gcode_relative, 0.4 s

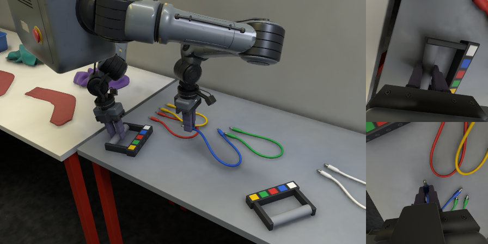R 287 -186 879, 0 0 -100, 92 39 0, 13. L 117 15 819, 11 -18 -98, 50 -84 21, 27. Base. Camera -376 -987 1589, 52 65 -55, 77 -64 -4

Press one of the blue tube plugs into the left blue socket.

T1 G91 G1 X-49.5 Y61.5 Z-20.2 A-0.2 B-0.1 C5.9 S0.0
T2 G91 G1 X-2.8 Y2.9 Z0.0 A0.0 B0.0 C0.2 S0.0
